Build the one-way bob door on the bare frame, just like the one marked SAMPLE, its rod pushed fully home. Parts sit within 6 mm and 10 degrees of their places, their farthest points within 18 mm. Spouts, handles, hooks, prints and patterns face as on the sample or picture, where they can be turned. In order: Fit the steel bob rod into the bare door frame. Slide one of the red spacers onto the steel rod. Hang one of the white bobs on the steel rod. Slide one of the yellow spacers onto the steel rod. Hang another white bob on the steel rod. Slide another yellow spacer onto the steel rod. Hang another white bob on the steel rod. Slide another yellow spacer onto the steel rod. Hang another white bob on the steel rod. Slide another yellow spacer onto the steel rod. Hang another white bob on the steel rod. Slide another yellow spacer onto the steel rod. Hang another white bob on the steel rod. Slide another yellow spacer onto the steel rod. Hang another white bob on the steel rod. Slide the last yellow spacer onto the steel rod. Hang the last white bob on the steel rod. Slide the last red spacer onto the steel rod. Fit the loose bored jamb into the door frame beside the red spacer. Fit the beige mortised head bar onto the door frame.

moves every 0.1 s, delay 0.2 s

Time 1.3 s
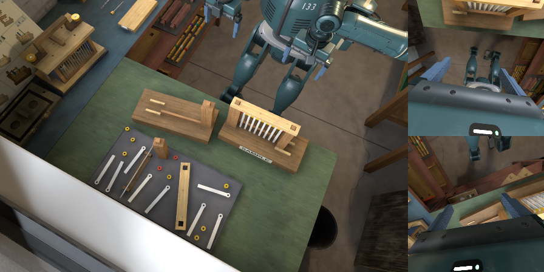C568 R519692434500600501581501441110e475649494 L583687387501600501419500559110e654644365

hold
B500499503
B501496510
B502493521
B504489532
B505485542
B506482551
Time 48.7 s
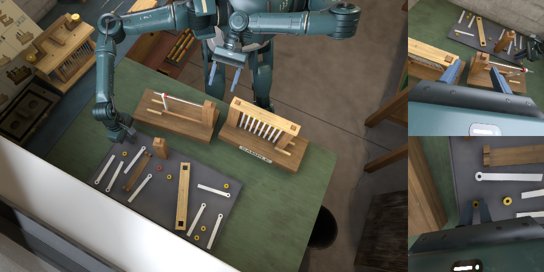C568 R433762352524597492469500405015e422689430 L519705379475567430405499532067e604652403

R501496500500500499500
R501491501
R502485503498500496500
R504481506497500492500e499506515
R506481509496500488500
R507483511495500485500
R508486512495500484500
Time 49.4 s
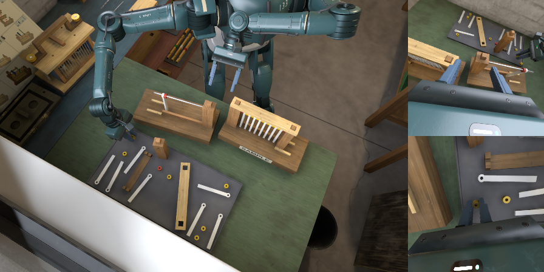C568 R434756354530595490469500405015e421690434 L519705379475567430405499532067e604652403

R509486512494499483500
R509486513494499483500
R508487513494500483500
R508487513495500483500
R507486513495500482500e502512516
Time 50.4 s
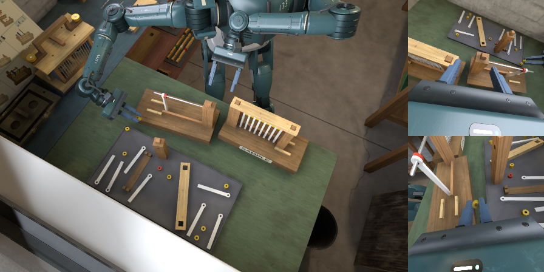C568 R442740368579555474468500405015e421700454 L519705379475567430405499532067e604652403

R506485514495500483500
R506485514495499482500
R506485514494499482500
R506485514494500483500e507517512
R506486514494500483500e508518512
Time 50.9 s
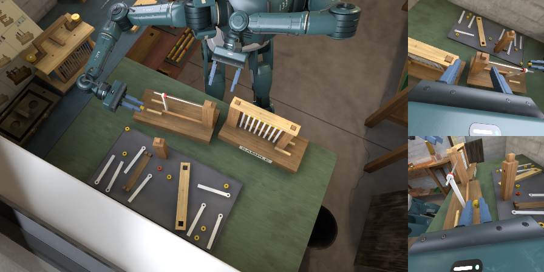C568 R446732375592524470469500405015e423705460 L519705379475567430405499532067e604652403

R507489513494500483500e508517510
R508493511494500483500e508516508
R509497509495499485500e509517506
R510500507496499487500
R507501504497500491500
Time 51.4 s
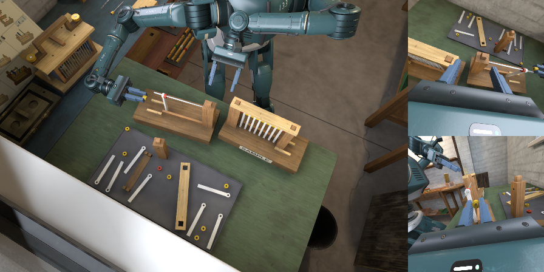C568 R449726382594490468468500405015e427714466 L519705379475567430405499532067e604652403

R504501502498500495500
R502501501499500498500
R501500501500500499500
hold
hold
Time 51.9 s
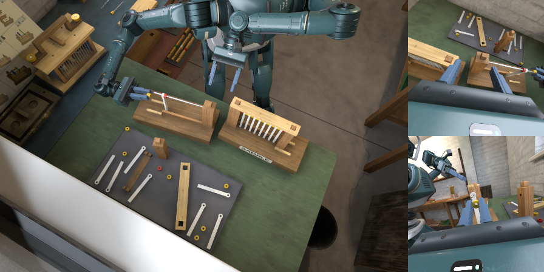C568 R453726384592474470469500405015e430720468 L519705379475567430405499532067e604652403

hold
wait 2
R502496501
R504492503
R506491504
R508493503
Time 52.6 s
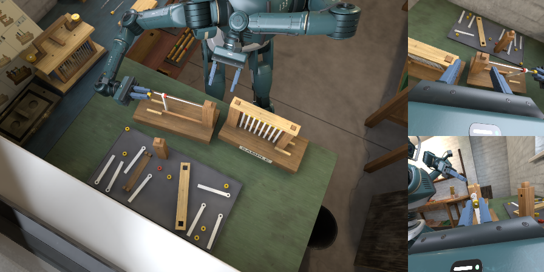C568 R453724385592474470469500405015e430720468 L519705379475567430405499532067e604652403

R510496499
R512499497
R517500495
R520499493
R518499493
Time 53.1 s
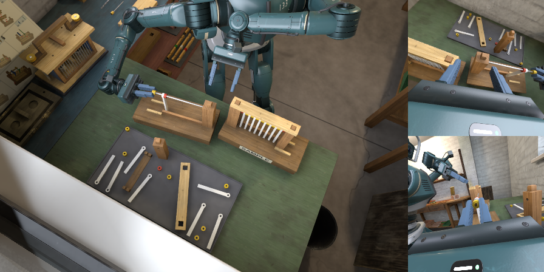C568 R459722385592474470469500405015e431719471 L519705379475567430405499532067e604652403

R514500495
hold
R502500499
R500500500
hold
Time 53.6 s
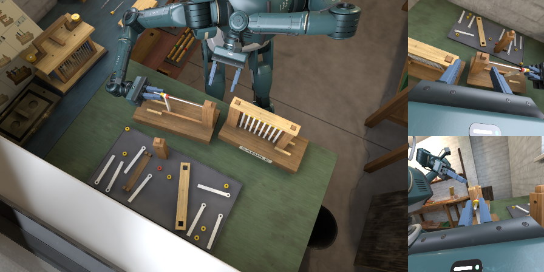C568 R466722382592474470469500405015e431720471 L519705379475567430405499532067e604652403

hold
hold
R500500500500500500513
hold
hold
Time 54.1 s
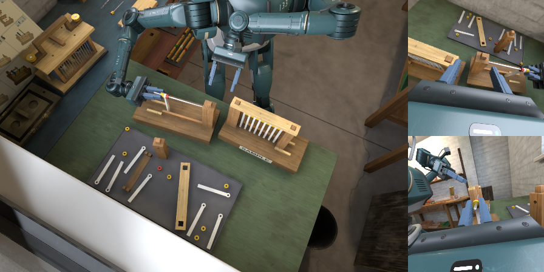C568 R466722382592474470469500405016e431720471 L519705379475567430405499532067e604652403

hold
hold
R497501501
R493501502
R488499504500499502500
R483495506500498505500
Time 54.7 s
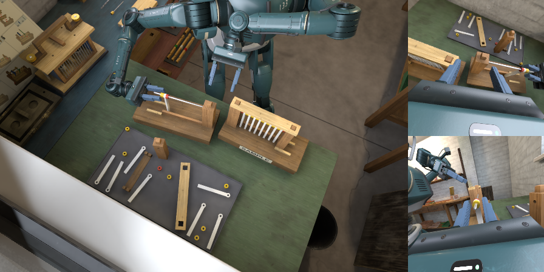C568 R465722382592474470469500405028e431720471 L519705379475567430405499532067e604652403

R483488508500496510500
R484480508500494514500
R487475506500493516500
R490475503500493517500
R496481497501493517500
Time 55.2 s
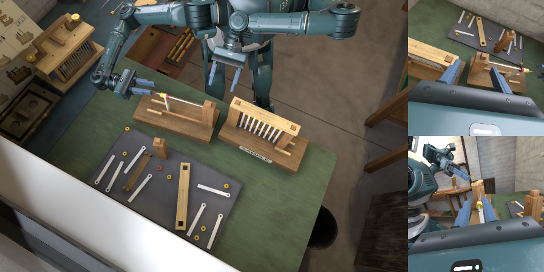C568 R457715386597490477476495403028e428713470 L519705379475567430405499532067e604652403

R502489490501492517500e490485478
R509499482500492518500e491488474
R514508475500493518500
R517512472500493517500
R517513471500492517500
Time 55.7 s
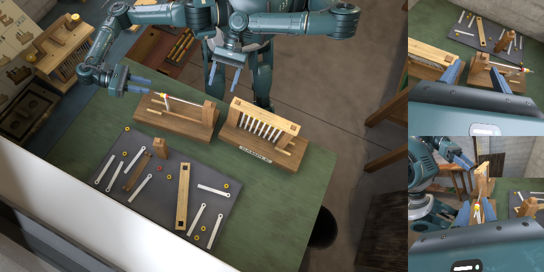C568 R457710381597523491493490401028e423704461 L519705379475567430405499532067e604652403

R516513470500493518500
R516513470500493518500
R516513470499493518500
R516513470498493518500
R516513470497493517500
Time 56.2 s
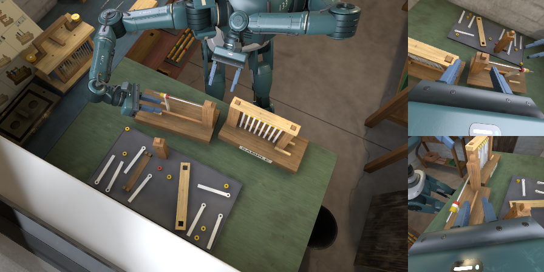C568 R467717365585553505511491401028e420694440 L519705379475567430405499532067e604652403

R516512470495492516500
R515512470494492516500
R515512469494492517500
R515511468494492517500e518483463
R515511468494492516500
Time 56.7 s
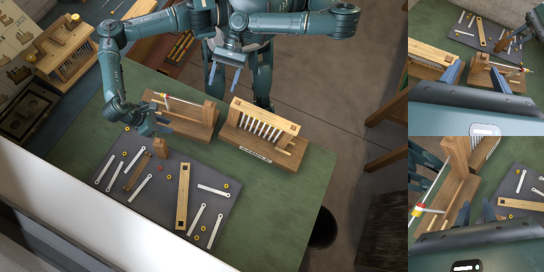C568 R475724348562577510529489405028e425685419 L519705379475567430405499532067e604652403

R514511469493492516500
R514512469493492516500
R514511468494492516500
R515510468494492517500
R515510468493492516500e532489470
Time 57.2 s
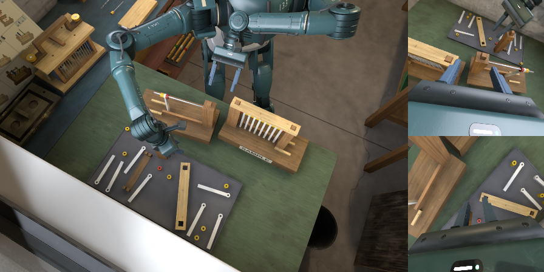C568 R483730331535593508547490412028e436678400 L519705379475567430405499532067e604652403

R514510468492491515500e532490474
R514509467491491514500
R515509467490491513500
R515509466489490512500
R515508466488490512500
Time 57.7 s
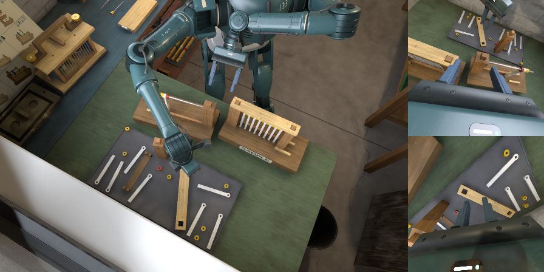C568 R491736313506600498563494423028e454673384 L519705379475567430405499532067e604652403

R515509467488489512500
R515511467488489512500
R513515470488490511500
R511519474488490511500
R508522480489490510500
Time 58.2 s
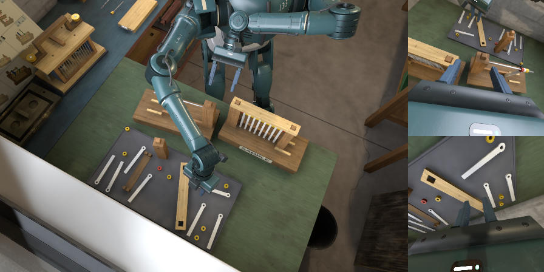C568 R500741295487596476579495439028e470674375 L519705379475567430405499532067e604652403

R505523485491491509500
R503520490493494507500
R502513494495496504500
R501506497497498502500
hold
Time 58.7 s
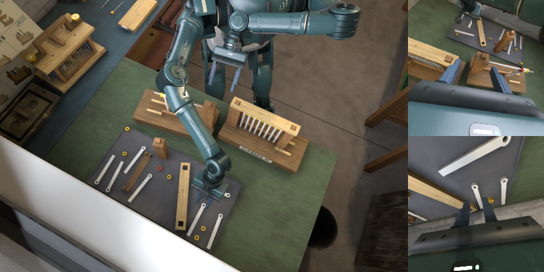C568 R503752287477588458588500452028e478680372 L519705379475567430405499532067e604652403

hold
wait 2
R500504500
R500510500
R500517500
R500520500500499500500
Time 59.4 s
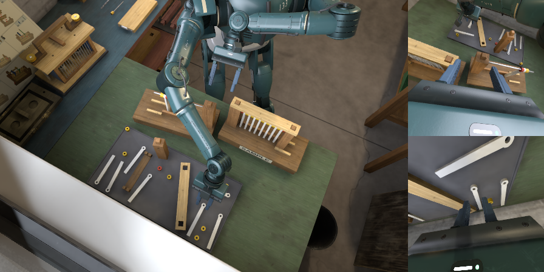C568 R503754286477587456588500453028e479681372 L519705379475567430405499532067e604652403

R500517500
R501512501
R501506500
hold
hold
